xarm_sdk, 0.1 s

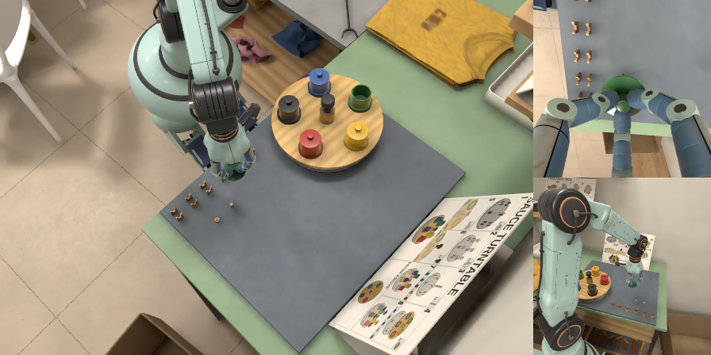R 324 -189 174, 0 -1 -100, 91 -41 1, 10, tips 0 -12 146, 12 8 147, -11 7 146. Base. Camera 797 -463 1171, -36 27 -89, 71 70 -7
arm.set_servo_cartesian([324.5, -189.3, 174.5, 179.7, 0.5, 65.7])
arm.set_gripper_position(61)
arm.move_thumb(0.0, -12.2, 146.3)
arm.move_index(11.6, 7.5, 146.7)
arm.move_middle(-11.4, 6.9, 145.9)
base.move(0.0, 0.0, 0.0)

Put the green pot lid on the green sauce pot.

arm.set_servo_cartesian([333.9, -128.0, 186.8, 180.1, 0.0, 66.8])
arm.set_gripper_position(0)
arm.move_thumb(0.0, -2.8, 141.4)
arm.move_index(-1.3, -0.7, 138.7)
arm.move_middle(0.0, 1.2, 139.9)
